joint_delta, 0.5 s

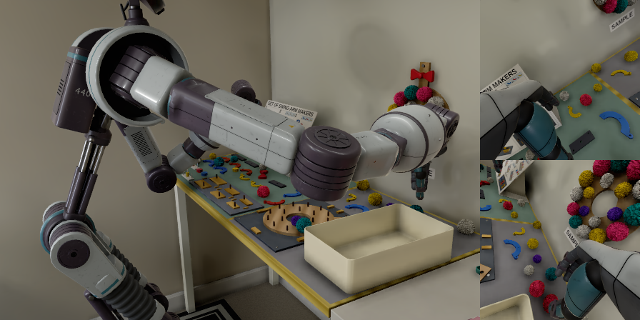R joints 75 58 -53 83 88 -59 -29, 789 -396 134, -1 1 -100, 73 69 0, 50, tips 21 23 154, 34 93 155, 9 94 154. L joints 40 17 -14 126 11 -102 21, 641 173 152, 0 1 -100, -100 0 0, 119, tips 21 14 152, 30 -130 154, 6 -130 154. Torso joints 482. Base. Camera -213 -1272 620, 42 86 -29, 89 -45 -5

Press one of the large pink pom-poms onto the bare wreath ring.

R497455505404513500408501t500500500i500500500m500500500 L500500501500501500500500 B500500500
